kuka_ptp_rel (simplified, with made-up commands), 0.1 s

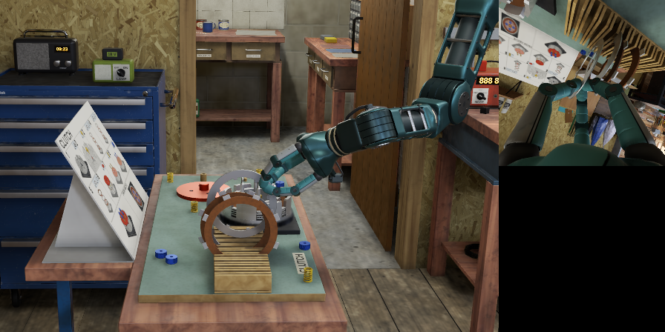R joints -49 24 70 -64 -92 -25, 561 272 166, 83 7 -56, -6 100 3, 0, tips 0 -9 152, 5 3 150, -5 3 151. Torso joints 836. Base. Camera 581 1654 597, 1 -96 -27, -100 -2 2

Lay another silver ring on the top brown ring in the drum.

PTP_REL {A1 2.21, A2 -2.19, A3 7.17, A4 3.60, A5 -0.96, A6 -2.29}
GRIP(41.3)
